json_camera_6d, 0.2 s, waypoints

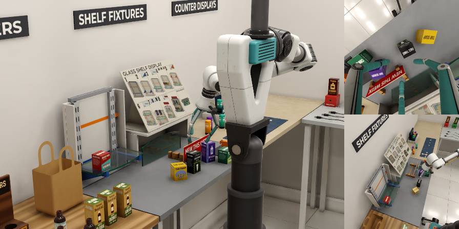R 106 101 2243, -23 89 39, -96 -26 4, 80, tips 0 -46 200, 40 23 199, -40 23 199. Base. Camera 837, -1 -96 -27
{"arm": {"position": [0.106, 0.101, 2.243], "rotation": [-0.140, 0.367, -0.920, -0.963, -0.265, 0.041], "gripper": 0.080, "thumb": [0.000, -0.046, 0.200], "index": [0.040, 0.023, 0.199], "middle": [-0.040, 0.023, 0.199]}, "base": [0.000, 0.000, 0.000]}

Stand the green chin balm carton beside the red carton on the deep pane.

{"arm": {"position": [0.168, 0.098, 2.273], "rotation": [-0.335, 0.313, -0.889, -0.919, -0.317, 0.235], "gripper": 0.080, "thumb": [0.000, -0.046, 0.200], "index": [0.040, 0.023, 0.199], "middle": [-0.040, 0.023, 0.199]}, "base": [0.000, 0.000, 0.000]}
